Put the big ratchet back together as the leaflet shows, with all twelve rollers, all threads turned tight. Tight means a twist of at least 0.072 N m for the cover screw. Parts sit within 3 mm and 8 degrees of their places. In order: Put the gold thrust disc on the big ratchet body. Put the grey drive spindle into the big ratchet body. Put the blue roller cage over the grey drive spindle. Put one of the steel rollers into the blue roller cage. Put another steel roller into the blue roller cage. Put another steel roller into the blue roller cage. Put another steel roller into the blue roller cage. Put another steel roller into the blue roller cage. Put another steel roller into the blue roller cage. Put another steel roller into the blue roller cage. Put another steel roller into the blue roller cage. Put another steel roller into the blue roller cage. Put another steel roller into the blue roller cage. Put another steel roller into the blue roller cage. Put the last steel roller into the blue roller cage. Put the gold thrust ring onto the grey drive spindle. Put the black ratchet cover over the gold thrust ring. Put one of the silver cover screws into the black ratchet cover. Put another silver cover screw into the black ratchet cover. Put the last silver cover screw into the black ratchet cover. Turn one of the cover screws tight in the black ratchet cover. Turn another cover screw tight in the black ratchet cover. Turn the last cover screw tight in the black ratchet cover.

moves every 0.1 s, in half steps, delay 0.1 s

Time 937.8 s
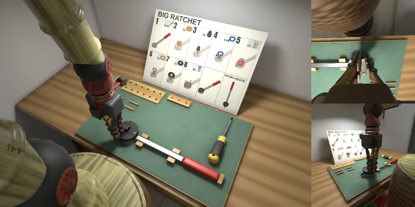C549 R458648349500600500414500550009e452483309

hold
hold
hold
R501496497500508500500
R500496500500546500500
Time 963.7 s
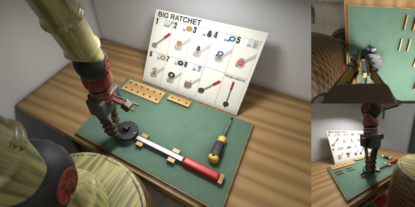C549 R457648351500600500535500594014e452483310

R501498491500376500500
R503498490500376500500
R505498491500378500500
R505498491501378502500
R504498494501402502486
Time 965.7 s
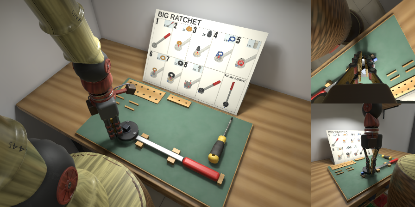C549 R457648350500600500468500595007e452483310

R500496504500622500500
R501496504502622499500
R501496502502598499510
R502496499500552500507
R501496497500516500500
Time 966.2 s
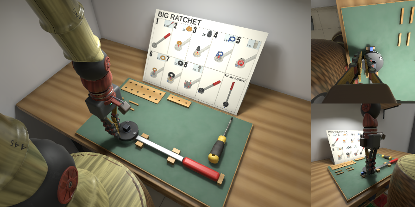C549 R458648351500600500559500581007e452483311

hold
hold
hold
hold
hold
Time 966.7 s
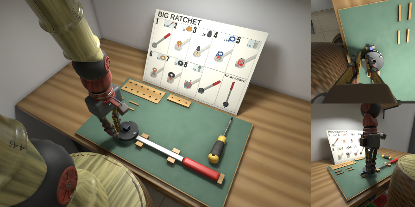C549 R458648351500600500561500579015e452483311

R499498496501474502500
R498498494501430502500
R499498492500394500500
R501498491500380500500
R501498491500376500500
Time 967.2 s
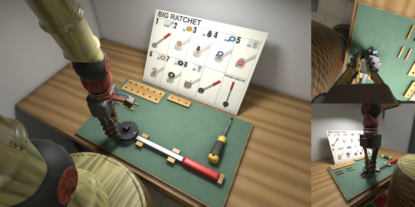C549 R457648351500600500515500599014e452483310

R503498490501376502500
R503498490501376502500
R505498491500378500500
R504498494500402500485
R503498497500448500500
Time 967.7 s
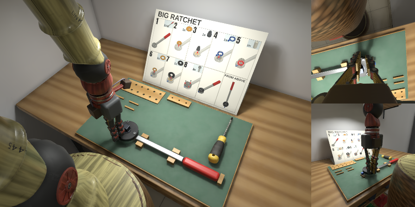C549 R458648349500600500421500561015e452483310

hold
hold
R499498498500500500500
hold
hold
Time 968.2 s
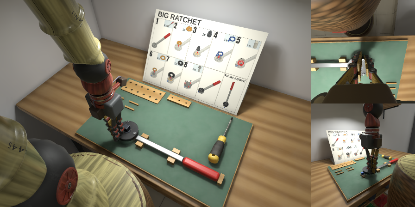C549 R458648349500600500413500550008e452483310

hold
hold
hold
R499496498500526500500
R498496501500570500500
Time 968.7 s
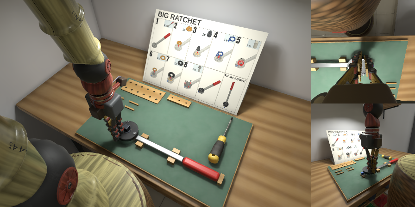C549 R458648349500600500414500551007e452483310

R496496501500606500500
R497496503502620499500
R497496503502624499500
R500496504500624500500
R501496504500622500500
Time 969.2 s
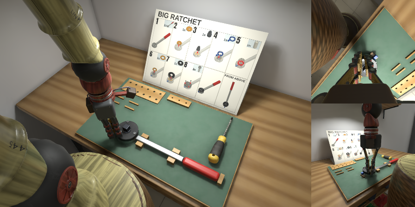C549 R457648350501600500490500599007e452483310

R501496504500622500500
R503496501502598499510
R502496499502554499507
hold
hold
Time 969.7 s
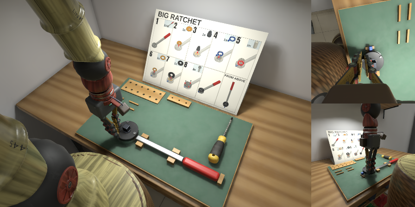C549 R458648351500600500561500579010e452483311

hold
hold
R499498498500474500500
R498498494500428500500
R499498492500392500500
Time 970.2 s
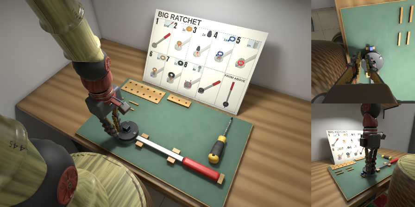C549 R457648351500600500552500585014e452483310

R500498489501380502500
R501498491499378503500
R503498490500376500500
R503498492500376500500
R505498491500378500500
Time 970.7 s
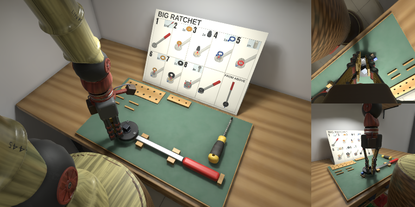C549 R458648350500600500452500588014e452483310

R503498492500404500500
R502498495500448500500
hold
R501498497500498500500
hold
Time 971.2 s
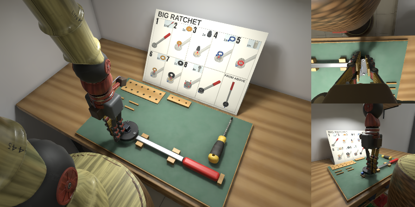C549 R458648349500600500414500550014e452483309

R501498497501500502493
R501498497501500502493
R501498497500500500486
hold
hold
hold
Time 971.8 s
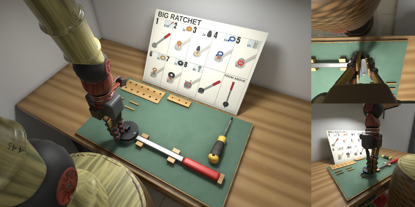C549 R458648349500600500413500550013e452483309

hold
hold
hold
hold
R499498498500508500500
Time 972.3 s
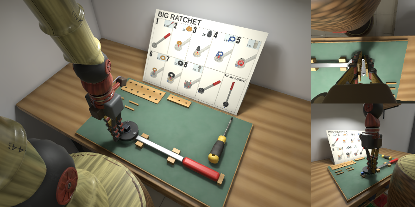C549 R458648349500600500413500550008e452483309

R498496501500548500500
R496496501500590500500
R497496503500616500500
R497496503502622499500
R500496504502624499500
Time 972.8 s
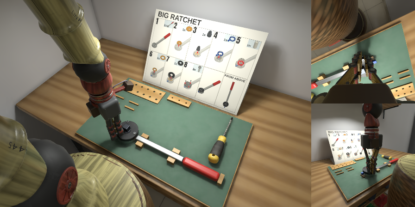C549 R458648350500600500449500586007e452483310

R501496504500624500500
R501496504500624500500
R503496503500614500510
R503496501500574500507
R501496497500532500500
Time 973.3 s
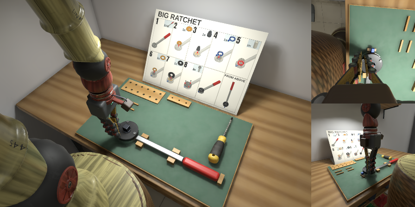C549 R458648351500600500549500587007e452483311

hold
hold
hold
R502498499500492500500
R500498496500452500500
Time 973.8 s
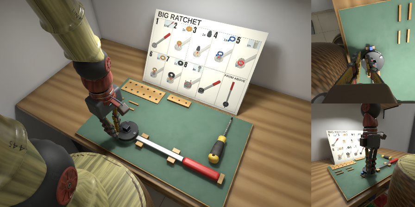C549 R458648351500600500561500579015e452483311

R500498494500408500500
R498498490500384500500
R498498490501378502500
R501498491501378502500
R503498492501376502500
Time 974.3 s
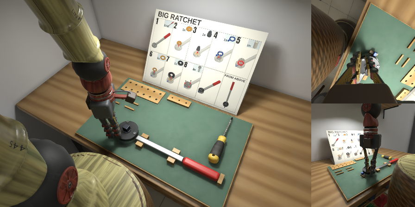C549 R457648350500600500493500600015e452483310

R505498491500376500500
R505498491500384500486
R504498494500424500500
hold
hold
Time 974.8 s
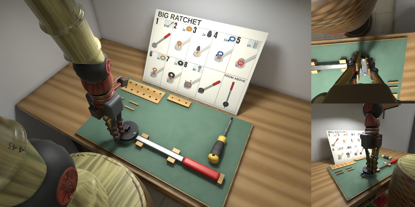C549 R458648349500600500415500552015e452483310

hold
hold
hold
hold
R501498497500508500500
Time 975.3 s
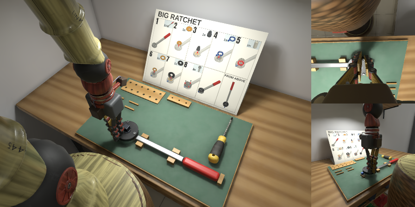C549 R458648349500600499414500550008e452483310

R499498498502546499500
R496498501502590499500
R496496501500616500500
R497496503500622500500
R499496503500624500500
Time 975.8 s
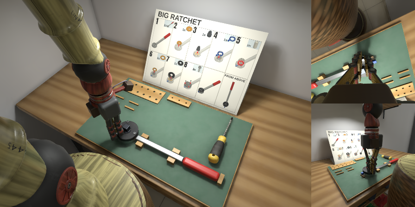C549 R458648350500600500449500586007e452483310

R500496504500624500500
R501496504500624500500
R501496504500614500510
R503496501500576500507
hold
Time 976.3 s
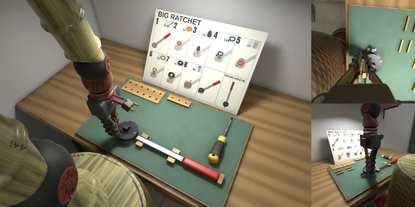C549 R458648351500600500549500587007e452483311

hold
hold
hold
R501498497500492500500
R500498496500454500500
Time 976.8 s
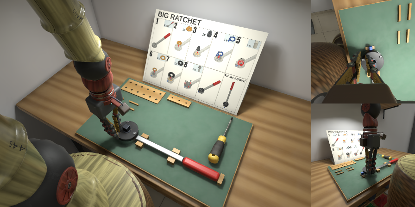C549 R458648351500600500561500579015e452483311

R497498493500410500500
R498498490500382500500
R500498489500376500500
R503498490501376502500
R503498492501378502500
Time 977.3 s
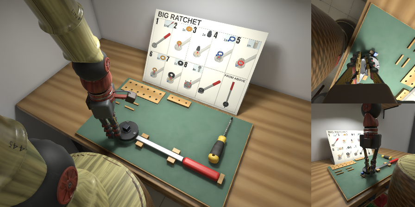C549 R457648350500600500493500600014e452483310

R503498492501378502500
R503498492500386500486
R504498494500424500500
hold
R502498499500494500500
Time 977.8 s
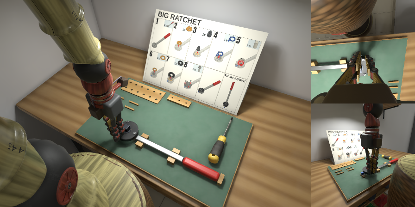C549 R458648349500600500415500552015e452483309

R499498498
hold
hold
hold
hold
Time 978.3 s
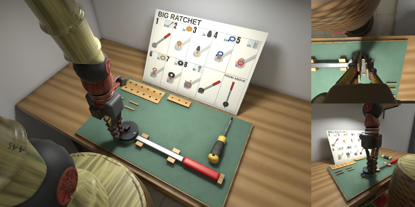C549 R458648349500600499413501550008e452483310

hold
R501498497501508502500
R499498498502546499500
R496498501502590499500
R496498501500618500500
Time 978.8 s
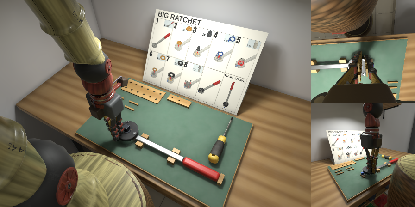C549 R458648349500600500420500560008e452483310

R497498503501624502500
R499498503500624500500
R500498504500622500500
R501496504500622500500
R501496504500614500510
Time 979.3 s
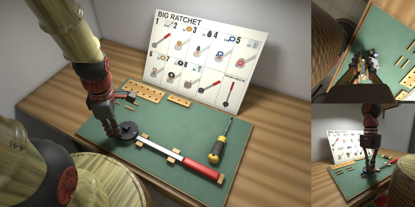C549 R457648351500600500511500599008e452483310

R503496501500576500506
R501496497500532500500
hold
R499498498
hold
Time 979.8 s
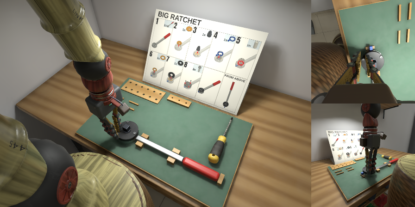C549 R458648351500600500561500579017e452483311

R502498499500492500500
R500498496500452500500
R499498492500410500500
R498498490500384500500
R500498489501378502500
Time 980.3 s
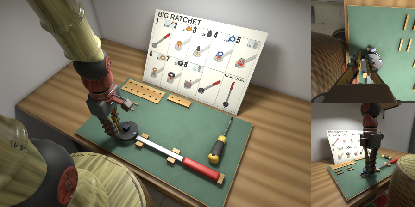C549 R457648351500600500535500594014e452483311

R503498490501376502500
R503498492501376502500
R503498492500376500500
R503500492500386500500
R504500494500424500500
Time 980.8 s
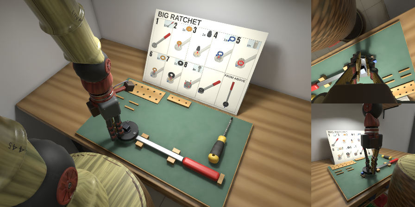C549 R458648350500600500435500576014e452483310

hold
hold
hold
R499498498500500500493
R499498498500500500493
R499498498501500502493
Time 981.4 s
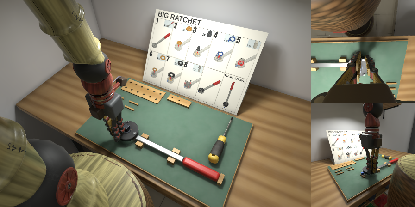C549 R458648349500600500413501550014e452483309

R501498497
R501498497502502499490
hold
R501498497500500500500
hold
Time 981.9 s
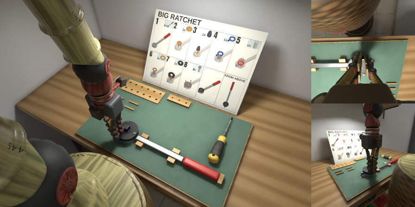C549 R458648349501600500414500550008e452483309

hold
hold
R500498500500526500500
R498498501500572500500
R497498503502608499500
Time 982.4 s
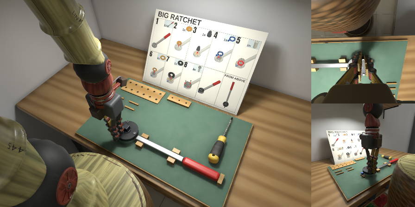C549 R458648349500600500416500554007e452483310

R497498503502620499500
R500498504500622500500
R500498504500622500500
R501498504500624500500
R501498504499622498500
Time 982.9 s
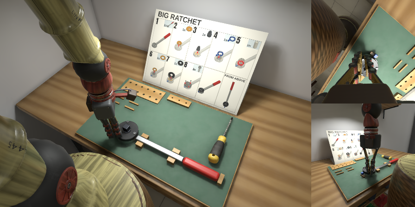C549 R457648350500600500500500600007e452483310

R503498501500598500510
R502498499500552500507
hold
hold
R500498496500500500500
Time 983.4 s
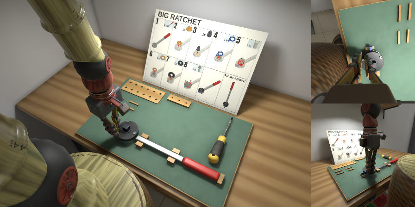C549 R458649352500600500561500579007e452483311

R501498497
R500498496500474500500
R500498496500428500500
R499500492500392500500
R499500492500380500500
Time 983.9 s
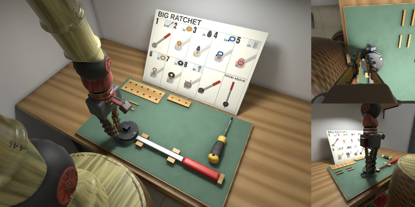C549 R458648351500600500544500590014e452483311

R500500489500378500500
R500500489501376502500
R503500490501376502500
R504500490500378500500
R504500494500402500486
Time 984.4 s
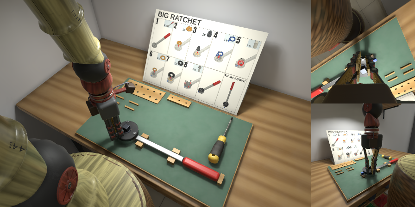C549 R458648350500600500443500582014e452483310

R503500497498448501500
R502500499500484500500
hold
hold
hold
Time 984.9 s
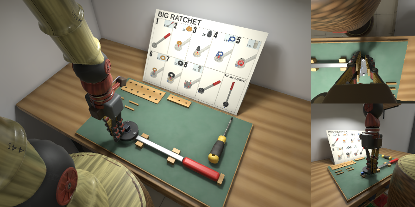C549 R458648349500600500413500550014e452483310

hold
hold
hold
hold
R500498500500526500500
